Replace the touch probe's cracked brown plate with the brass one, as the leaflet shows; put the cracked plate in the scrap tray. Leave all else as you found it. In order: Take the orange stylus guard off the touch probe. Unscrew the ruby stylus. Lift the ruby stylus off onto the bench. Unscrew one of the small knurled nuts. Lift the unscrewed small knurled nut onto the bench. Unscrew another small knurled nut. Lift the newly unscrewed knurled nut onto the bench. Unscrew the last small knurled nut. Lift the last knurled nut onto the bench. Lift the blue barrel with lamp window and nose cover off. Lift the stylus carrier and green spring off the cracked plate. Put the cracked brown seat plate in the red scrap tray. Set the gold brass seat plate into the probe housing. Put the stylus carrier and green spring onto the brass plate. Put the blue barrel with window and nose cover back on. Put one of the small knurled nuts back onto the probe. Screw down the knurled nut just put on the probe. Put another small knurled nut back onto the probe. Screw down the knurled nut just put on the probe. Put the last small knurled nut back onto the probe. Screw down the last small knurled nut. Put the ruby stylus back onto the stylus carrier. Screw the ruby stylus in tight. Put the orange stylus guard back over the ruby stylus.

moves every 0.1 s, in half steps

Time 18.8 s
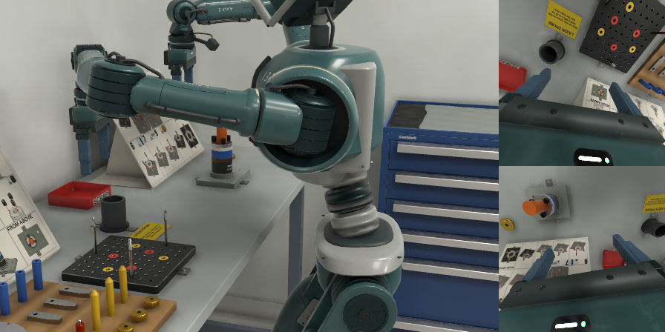C516 R459577678499600502486502401110e528521706 L421595586500600500490500400110e448543516

R528498540506510500500e538498502
R531500546506512500500e541498502
R535502547506512500500e545500500
R539504546503512500500e548504500
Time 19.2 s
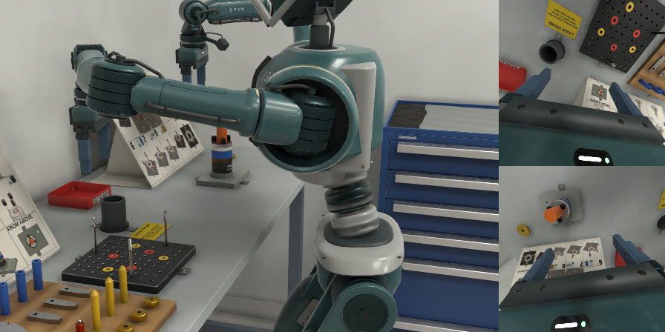C516 R466577688499600505477505403110e537521706 L421595586500600500490500400110e448543516

R541506544501514499500e552508502
R542510540501514499500e548510500
R542514534499512499500e545514500
R539516529497510500500
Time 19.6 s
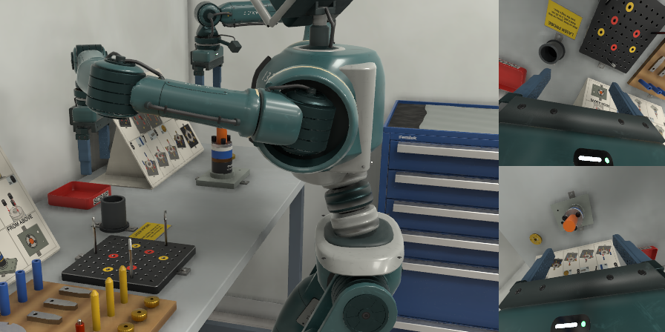C516 R475579696500600504468504405110e548523706 L421595586500600500490500400110e448543516

R537518526497510500500
R532518519496508499500e533520502
R527516513496506499500e525522503
R521516510496506499500e520520503
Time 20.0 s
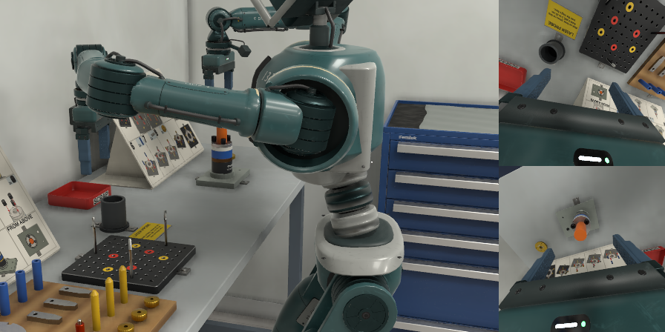C516 R481583699500600501463501407110e555528707 L421595586500600500490500400110e448543516

R515512507e516514502
R511508503499502499500e510510501
hold
R501502501
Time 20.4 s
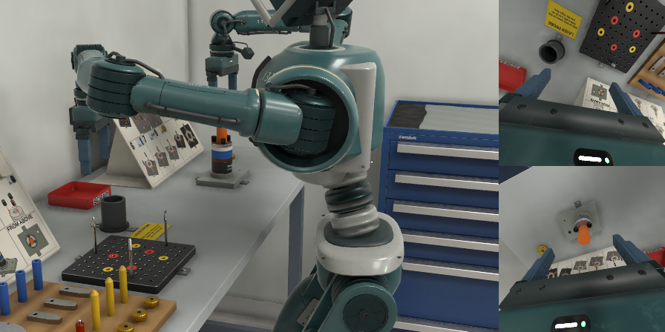C516 R483585700500600500461500408110e558530707 L421595586500600500490500400110e448543516

hold
hold
hold
R499504499500522500460
R499508499500542500460
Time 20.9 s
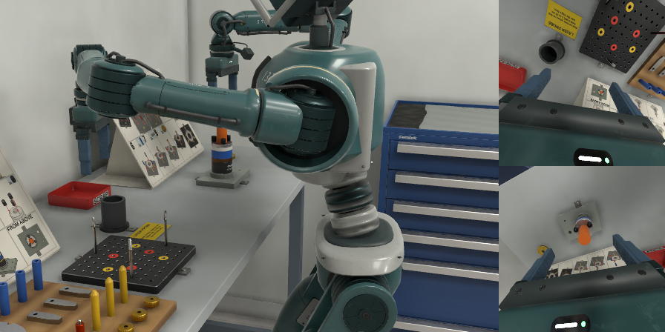C516 R483585700500600500456500410106e558529707 L421595586500600500490500400110e448543516

R499510499500552503460
R499510499500552503460
R497510497500552500460
R496510499500552500464
